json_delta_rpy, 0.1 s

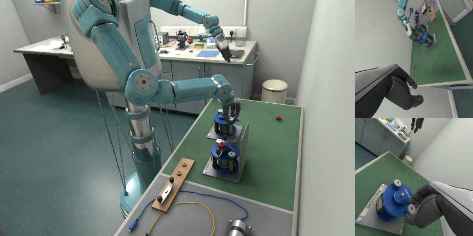R 479 -138 99, 0 -1 -100, 54 84 -1, 23, tips 15 28 124, 24 67 125, 6 65 124. L 459 297 210, 31 14 -94, -42 91 0, 11, tips 16 -28 124, 16 -65 125, 6 -43 74. Base. Camera 458 -999 656, -20 82 -53, 98 18 -9

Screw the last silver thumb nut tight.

{"right": {"position": {"x": 1.1, "y": -0.5, "z": -0.3}, "rotation": {"roll": 0.1, "pitch": 0.0, "yaw": 10.3}, "grip": 0.25}}
